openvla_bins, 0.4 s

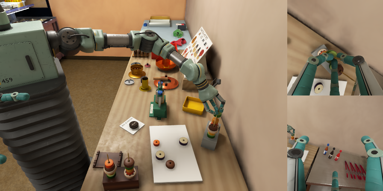R -301 58 376, 98 15 -12, -19 67 -72, 142, tips 0 -82 147, 71 41 147, -71 41 147. L 372 76 917, 57 79 25, 68 -27 -69, 9, tips 0 14 146, 10 -8 146, -9 -7 146. Base. Camera 764, -2 -82 -57

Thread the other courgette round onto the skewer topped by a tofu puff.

128 128 128 128 128 128 255 128 128 128 128 128 128 128 128 128 128 135 132 128 128 128 71 128 128 128 130 128 129 126 128 128 128 128 128
